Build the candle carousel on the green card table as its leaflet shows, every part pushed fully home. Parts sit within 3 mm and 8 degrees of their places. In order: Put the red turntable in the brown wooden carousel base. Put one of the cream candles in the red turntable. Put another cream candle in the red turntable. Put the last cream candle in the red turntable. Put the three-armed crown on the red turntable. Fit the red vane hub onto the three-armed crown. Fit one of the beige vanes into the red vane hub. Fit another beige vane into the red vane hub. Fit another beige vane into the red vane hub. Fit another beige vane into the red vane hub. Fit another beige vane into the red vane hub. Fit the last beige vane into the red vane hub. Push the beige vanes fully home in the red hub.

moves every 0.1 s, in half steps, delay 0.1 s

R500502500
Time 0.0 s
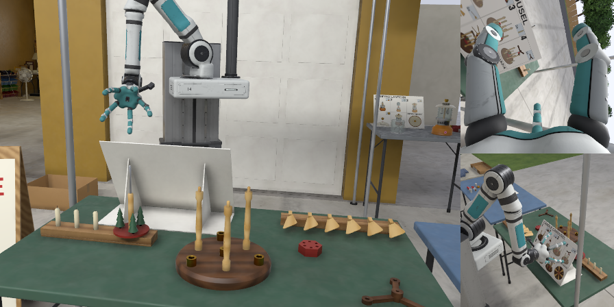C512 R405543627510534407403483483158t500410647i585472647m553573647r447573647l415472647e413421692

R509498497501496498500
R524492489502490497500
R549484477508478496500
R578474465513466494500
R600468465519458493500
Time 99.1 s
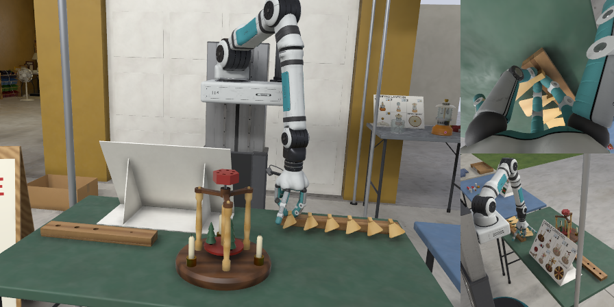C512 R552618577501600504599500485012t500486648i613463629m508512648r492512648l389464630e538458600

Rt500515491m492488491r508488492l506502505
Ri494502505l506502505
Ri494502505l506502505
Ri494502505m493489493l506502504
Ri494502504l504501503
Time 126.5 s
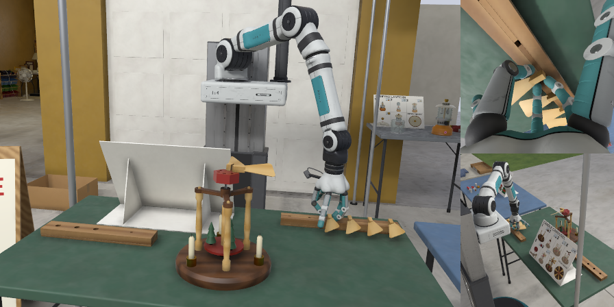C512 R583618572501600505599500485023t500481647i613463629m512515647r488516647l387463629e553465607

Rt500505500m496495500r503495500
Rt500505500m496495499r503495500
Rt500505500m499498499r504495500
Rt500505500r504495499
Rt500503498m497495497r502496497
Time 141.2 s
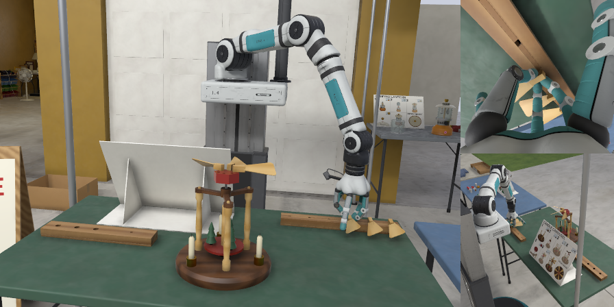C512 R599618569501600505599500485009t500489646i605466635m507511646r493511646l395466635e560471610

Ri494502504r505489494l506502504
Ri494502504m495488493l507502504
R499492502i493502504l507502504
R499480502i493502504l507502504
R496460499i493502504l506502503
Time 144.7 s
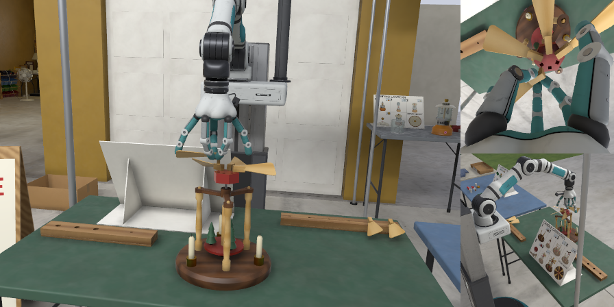C512 R490553503500600500511500401009t500488646i589471645m508510646r493511646l411471645e496450596

hold
hold
Rt500516490r501488494
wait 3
R501504503501498498500
R502510501503494499500
R500514500503492499500m499487493r500488494
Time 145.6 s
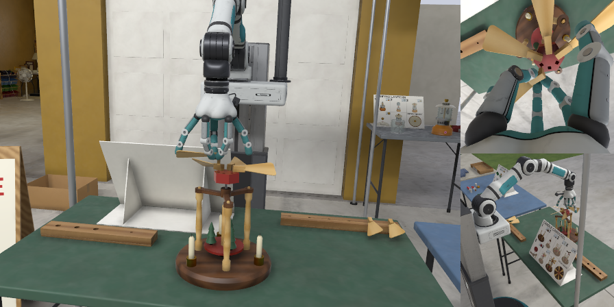C512 R490553503500600501512501401009t500488646i589471645m508510646r492511646l411471645e496450596

R500512500503492499500
R500512500
R500512500
R501512503
R499510504
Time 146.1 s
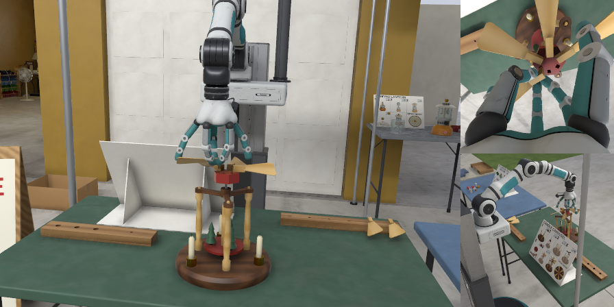C512 R491557502500600503517503401009t500488646i589471645m508510646r492510646l411471645e496454594

R499506502
R499502502
hold
hold
hold
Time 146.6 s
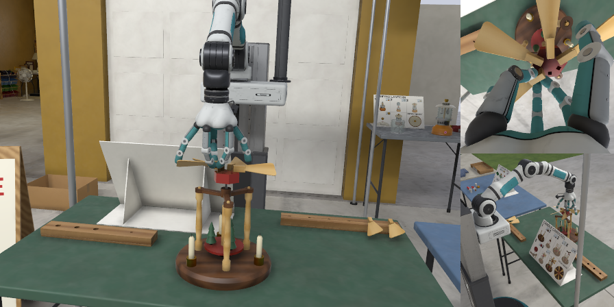C512 R491558502500600503517503401009t500488646i589471645m508510646r492510646l411471645e496454593

Rm500487494r500489495
R499502502501502498500
R499508502503506499500
R498512503503510499500
R498514503506514499500
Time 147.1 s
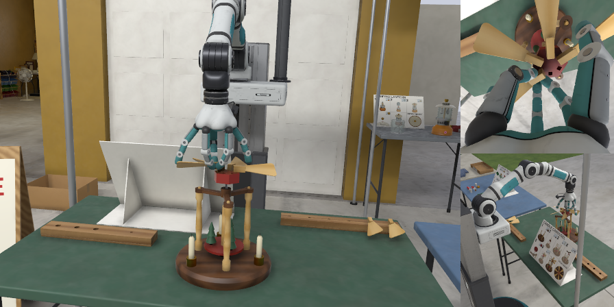C512 R491559502501600504514504401009t500488646i589471645m508510646r492510646l411471645e496455593

R496512502506512499500
R498510503
R498506503
hold
hold
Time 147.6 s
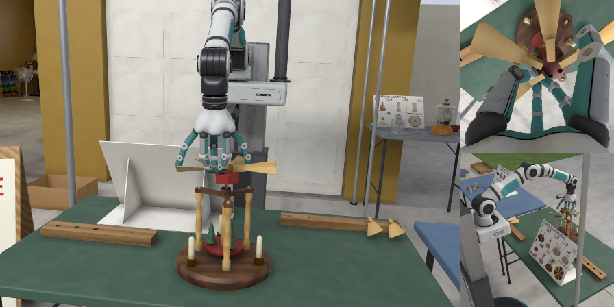C512 R490562503502600507507507400009t500488646i589471645m508510646r492511646l411471645e496459592

hold
Rt500513492m500490496r501493497
Rt500505498m500497499r500497499
Rt500499500m500501500r499500500
Rr499500500
Rt500500499m501501500r499500500
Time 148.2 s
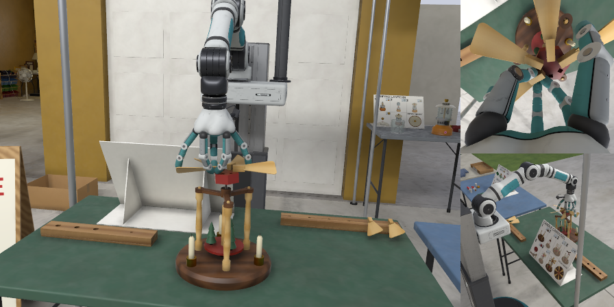C512 R490562502502600507507507400012t500486647i589471645m508511646r492512646l411471645e496459592

Rt500500499m502501500r499501499
R501502503t500498499m503503500r498503499
Rt500496500m505505501r496504500
Rt500496500m505505501r497503500
Rt500498500m505504501r499501500
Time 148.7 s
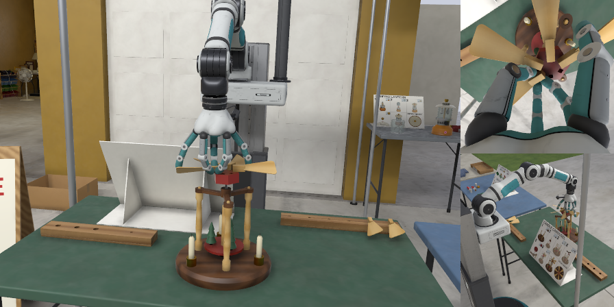C512 R490562502502600507507507401017t500484646i589471645m509513645r490514645l411471645e496459592

Rm504504502r501499500
hold
Rm503503502
hold
Rm503503502
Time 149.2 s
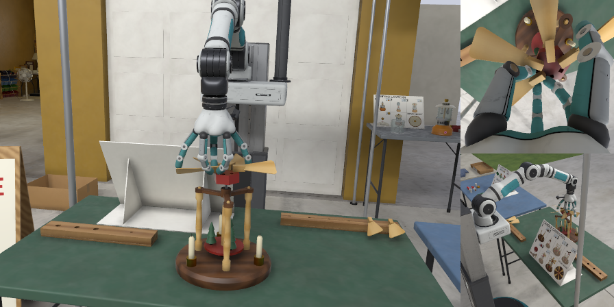C512 R490562503502600507507507401021t500482646i589471645m512515645r489515646l411471645e496459592

hold
R500498500
R498494499m502503502
R500484500
R501470503t500497500i507498497m502503501r498502500l493498497
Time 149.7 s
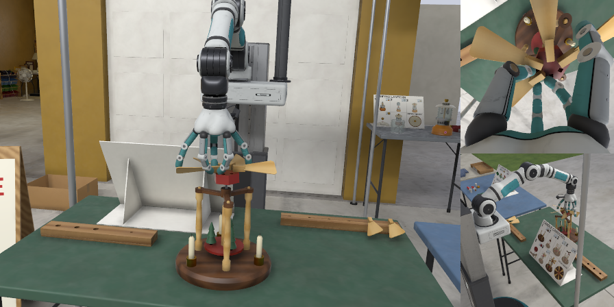C512 R490561502502600507507507401023t500482646i589471645m514517647r490514646l411471645e496459592

R504450505496500499500t500494501i515495491m502503500r496505501l485495491
R511440509490498501500i516495491m501502500r496505501l484495491
R528448519482496502500t500496500i514496490m500501499l486495490
R546464528475494502500i510497492l490497492
R558476536468490501500i507498494l496499497
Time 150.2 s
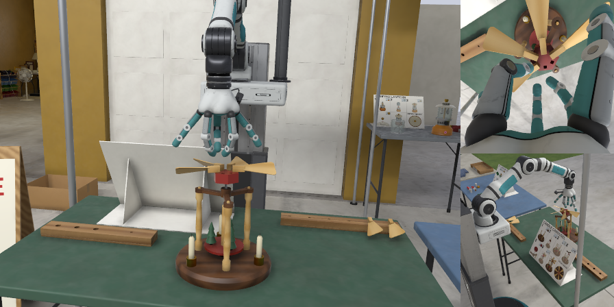C512 R493549504501600499509499400032t500476647i605466636m515520647r486519647l393465635e498446598

R568492542463484502500l495498495
R580506550465478503500r500501500
R593518556475472502500l497499497
R600528556487468501500
R601536554496466502500
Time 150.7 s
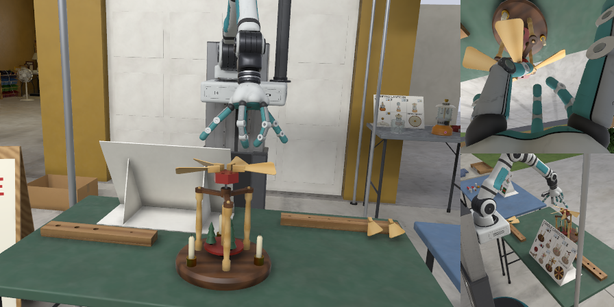C512 R514548514502595470526470408034t500475647i612464630m515520646r486520647l388464630e506426614

R601540554499466504500
R601542554501468506500
R598544555501468503500
R596548554501466503500
R596550554501466503500
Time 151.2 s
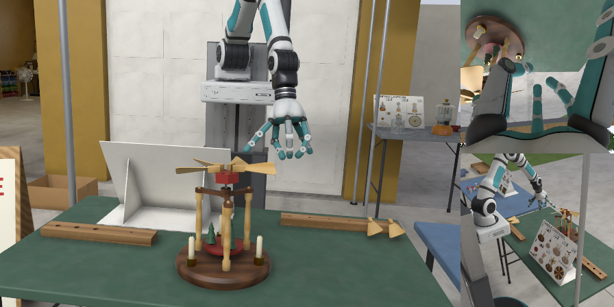C512 R542559529508595470555470422034t500475647i612464630m515520646r486520647l387464629e518426616

R597550552499466502500
R597550552499466502500
R595552552498466503500
R595552552498466503500
R595552552499466502500
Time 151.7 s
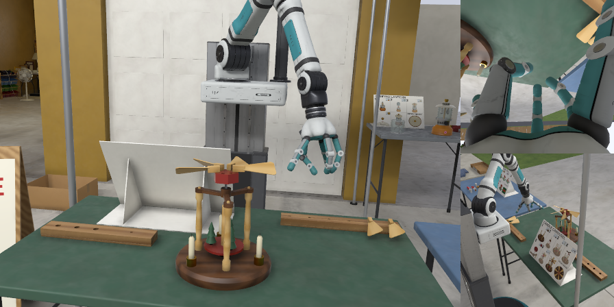C512 R570573543514595472578472444034t500475647i612464630m515520646r486520647l387464629e532432615

R596554551499466502500
R593556551498466503500
R592556549502468504500
R587556545516470513500
R581556541527472520500
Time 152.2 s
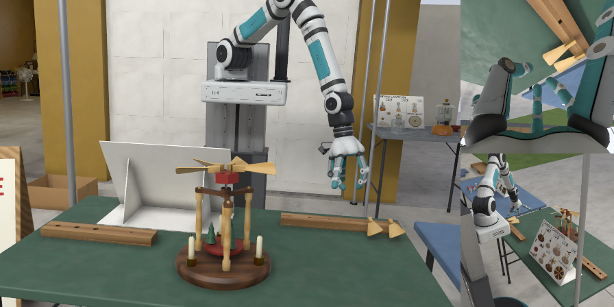C512 R598590558517596479594478473034t500475647i612464630m515520646r486520647l387464629e552448615

R574558537531480522500
R565560533528486519500
R544554524520492513500
R523542513510496507500
R508522505
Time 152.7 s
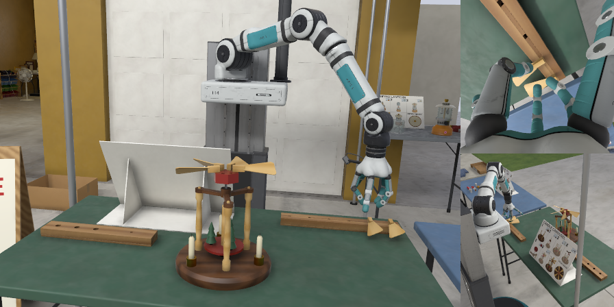C512 R615605567501600504599500485034t500475647i612464630m515520646r486520647l387464629e564471614

hold
hold
hold
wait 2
R499502502
hold
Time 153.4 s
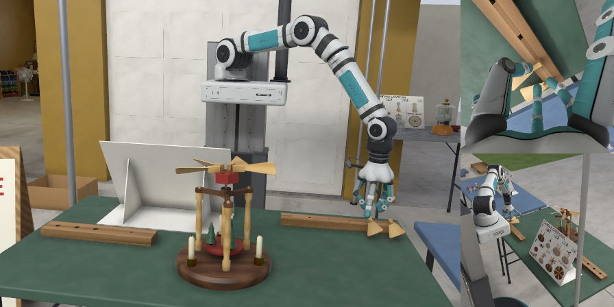C512 R616607567501600505599500485034t500475647i612464630m515520646r486520647l387464629e564471614

hold
R497502501
R496510499
R494522498
R494534501
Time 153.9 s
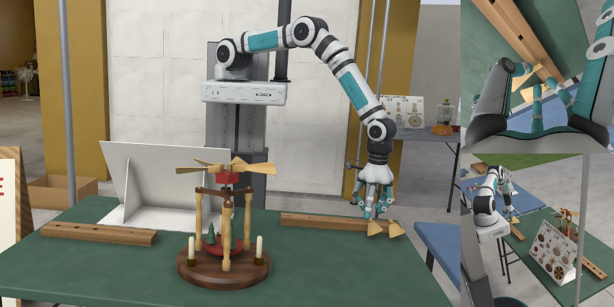C512 R615609567501600505599500485034t500475647i612464630m515520646r486520647l387464629e564472614

R496540502
R496538502
R499528502
R499514502
R499504502
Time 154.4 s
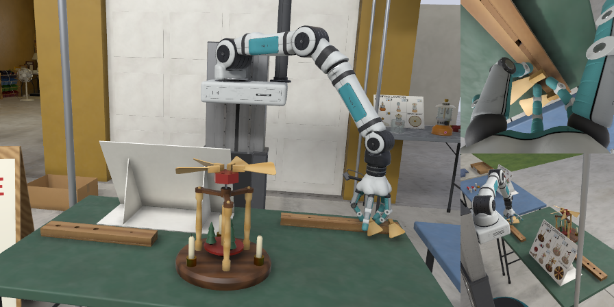C512 R615618567501600505599500485034t500475647i612464630m515520646r486520647l387464629e565480612

hold
Rt500503500m498498500r502497500
Rt500505500m497497500r503496500
Rt500505500r503495500
Rt500505500m497496500r503495500
Rt500505500r503495500
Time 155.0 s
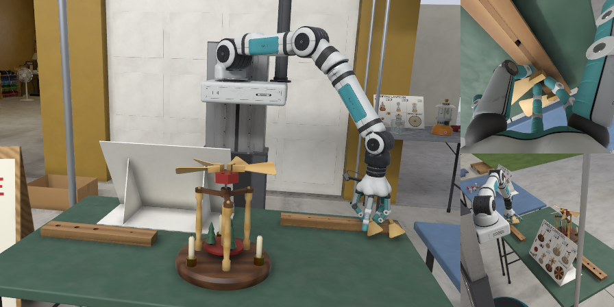C512 R615618567501600505599500485025t500480647i612464630m512517646r488516647l387464629e565480612

Rt500505500m498496500r503495500
Rt500505500m497496500r504495499
Rt500505500m497496500r504495499
Rt500505500m497496500r504494499
Rt500501499m500499499r501498499
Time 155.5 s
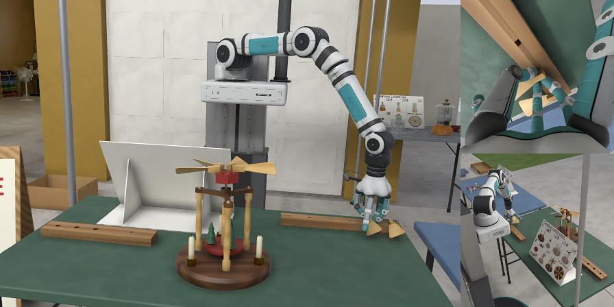C512 R615618567501600505599500485012t500487648i612464630m509512647r493512648l387464629e565480612

Rt500506496i499500501m497495497r503494496l502500502
Rt500512492i495502505m494491494r506490492l506502505
Rt500515491i494502505m492489493r508487491
Ri494502505l506502505
Ri494502505m494490493l506502505
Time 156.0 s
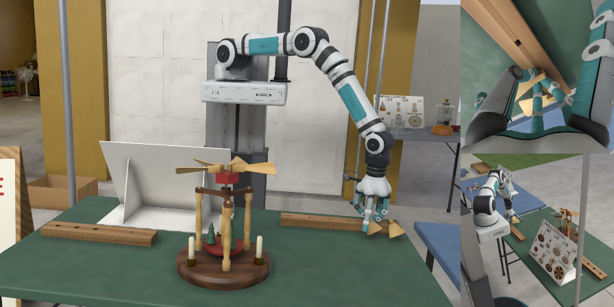C512 R615618567501600505599500485009t500488646i606466635m507511646r493511647l393465634e565480612

Ri494502505l506502505
Ri494502505l506502504
Ri496501503l506502504
Rl506502504
Rr507487492l506502503
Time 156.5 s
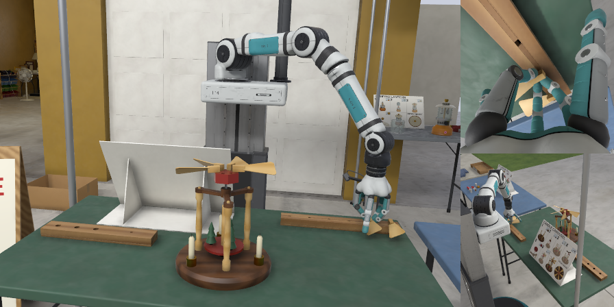C512 R615618567501600505599500485009t500488646i600468640m507511646r494511647l402468641e565480612

hold
R497498501
Rm495489494r506487492l504501502
hold
hold
R497484501
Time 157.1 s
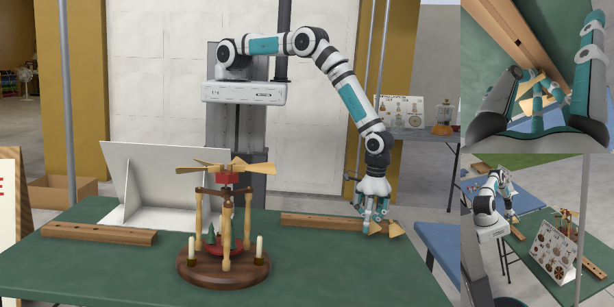C512 R615618567501600505599500485009t500488646i600468640m507511646r493511647l410471645e565480612

R497468501
R494446501
R489428498500502500500
R478408490
R463396480500504500500
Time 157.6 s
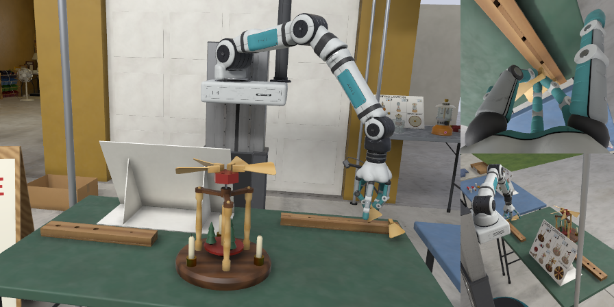C512 R613604566501600504599499485009t500488646i600468640m507511646r493510647l410471645e563470613

R448396470499506502500
R433404463501506503500
R424414460501506503500
R417424455499508502500
R412432452499508502500
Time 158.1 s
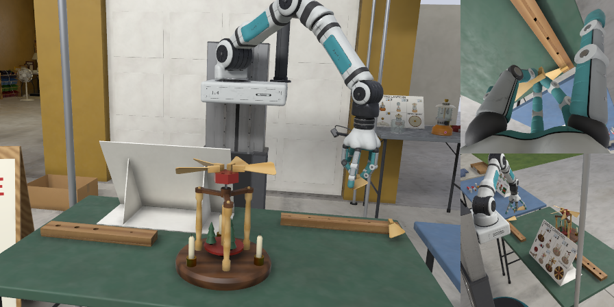C512 R597578557501600504598500479009t500488646i600468640m507511646r493510647l410471645e551448614

R408436447500508500500
R405442448500506500500m496489493r505487492
R403446448499506502500
R402450445499508502500
R402454445499508502500
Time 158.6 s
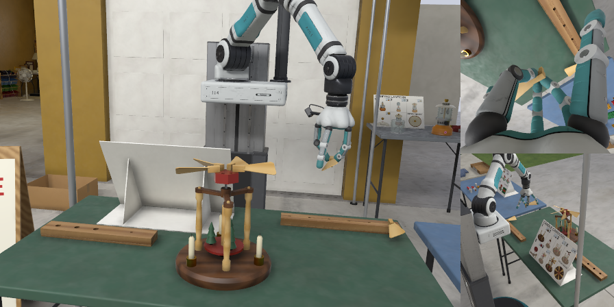C512 R568560540501600503596500472009t500488646i600468640m507511646r493510646l410471645e532436612

R400458444499508502500
R399458443497508501500
R397462445497506501500
R397464445499506502500
R397466442499508502500
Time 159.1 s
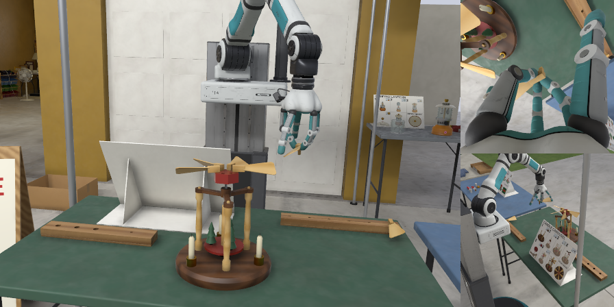C512 R544550526501600501594499466009t500488646i600468640m507511646r493510646l410471645e521434609

R397470442499508502500
R396474444499508502500
R394478443497508501500m497489494r505487492
R392486442497506501500
R394496443497506501500
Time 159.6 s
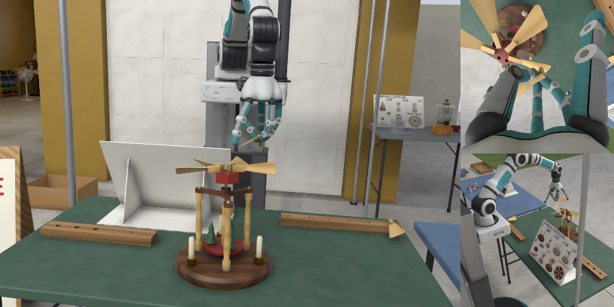C512 R512542507501600500591499459009t500488646i600468640m507510646r493510646l410471645e506440601

R404518446499506502500
R417540455499504502500
R448550473
R476546489
R494526498t499515491r504486492
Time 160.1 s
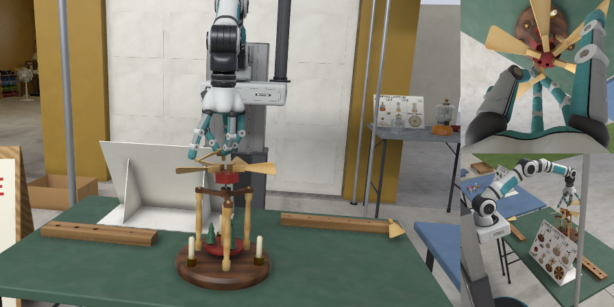C512 R494550497500600500590500456009t500488646i600468640m507510646r493510646l410471645e498453594

R499508502
R501500503
hold
hold
hold
R501500503
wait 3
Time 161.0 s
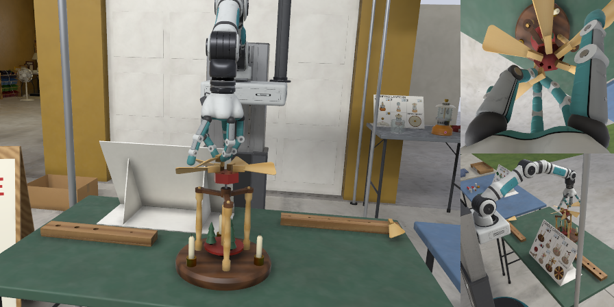C512 R494553497500600500590500456009t500488646i600468640m507510646r493510646l410471645e498455593

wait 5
R501506503499496502500t499515491m498489495r503486493
R503512502501492503500
R505514503499490504500
R503514502499490504500
R502512504
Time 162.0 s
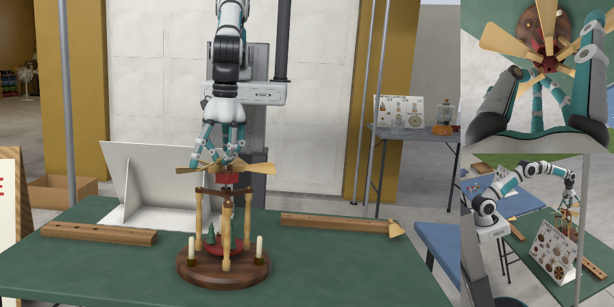C512 R495555497498600500592502461009t500488646i600468640m507510646r493510647l410471645e499456593

R501512503500498500500
R499512502
R499512502
hold
hold
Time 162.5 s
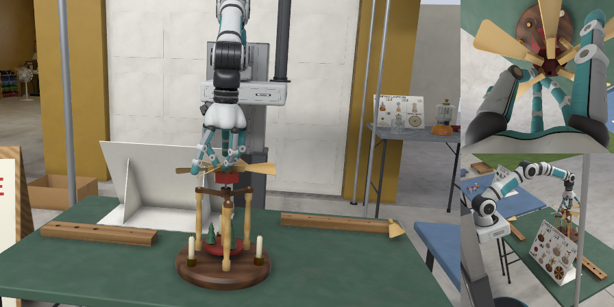C512 R495558497497600500593503463009t500488646i600468640m507510646r493510647l410471645e499458592

hold
R500504500500502500500
R500510500502504501500
R499512502503508502500
R497514501503508502500t499516490m498489494r503486492
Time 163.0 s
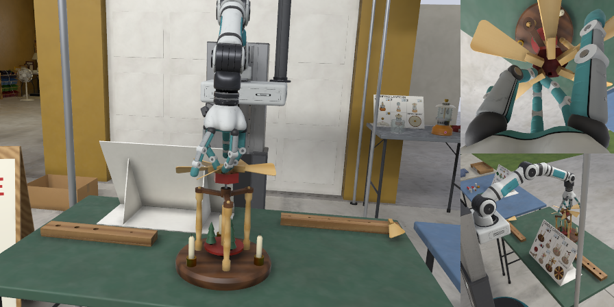C512 R495560497497600501592503461009t500488646i600468640m507510646r493510647l410471645e499459591

R498512499
R499510502
hold
hold
R498502503500502500500t499508496m499495498r502493497
Rt500499500m500499500r500499500
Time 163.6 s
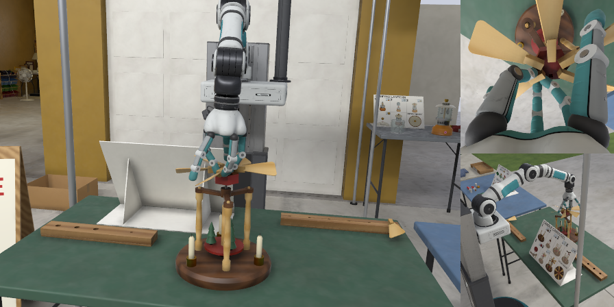C512 R495562496496600502591505458009t500488646i600468640m507510646r493510647l410471645e500462590

Rm500501500r499500500
Rm501501500r499501500
Rt500500499
Rm501501500r499501500
Rt500496499i501500499m504504500r497504499l498500499
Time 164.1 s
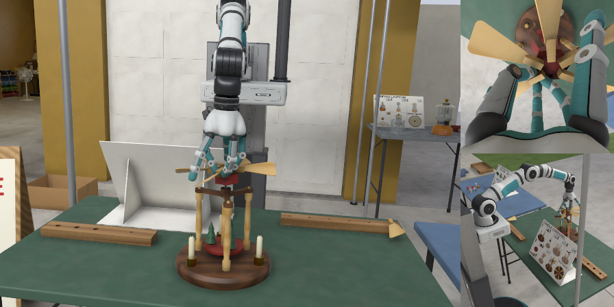C512 R495562496496600502590505458012t500485647i600468640m508512646r492511647l410471645e500462590

Rt500495499i506498495m505506500r496505499l488496493
Rt500496500i505498496m505506501r497504500l487496492
Ri512496490m504505502l487496492
Rt500500501m504504502l488496491
Ri508497493l490497492
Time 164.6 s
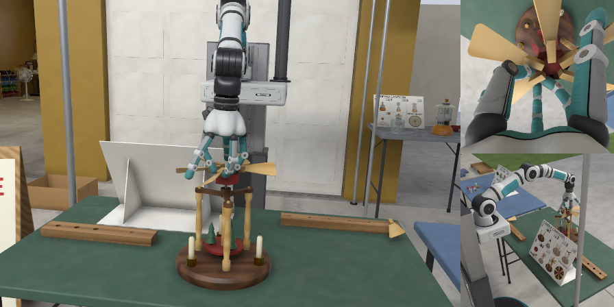C512 R495562496496600502590505458024t500480646i602467638m512516646r489516646l398467638e500462590

Ri505499496
Ri504499497
R501502503i504499497l498499498
R501500503i504499496m501502501
R502498501i503499497
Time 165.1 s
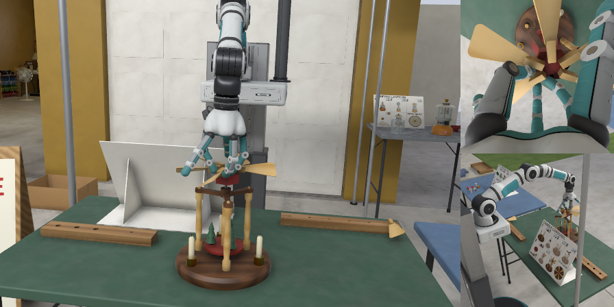C512 R495562496496600502590505458025t500481647i610465632m513518646r489516647l388464630e500462590

R502488501
R502474501m500501501
R504456505497500501500t500496500m501502500r497503500
R509442508493498500500t500494500r497504500
R523442515487498498500m500501499
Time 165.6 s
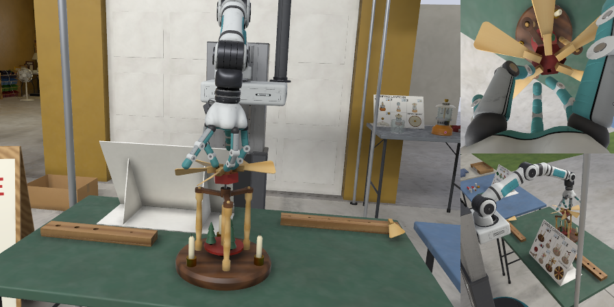C512 R496556496496600502590504458027t500480647i612464630m514520647r488517647l387463629e500459591

R543460526479498496500
R555474533472498496500
R566486541468498494500
R582500549467496493500
R597516556474492492500
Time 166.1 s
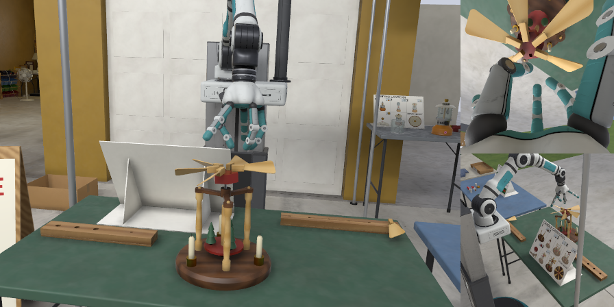C512 R508546502499598480591492460034t500475647i612464630m514520646r486520647l387463629e505436605

R605524559488492492500
R609532557497492493500
R607538556501492496500
R606542557503492495500
R605542555503492495500
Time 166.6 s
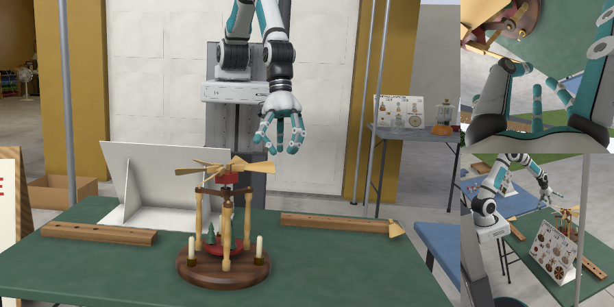C512 R540554519507595469593483468034t500475647i612464630m514520646r486520647l387463629e518429613

R605544555502492494500
R603546555502492494500
R603548555503492495500
R603550555503492495500
R602548552502492494500
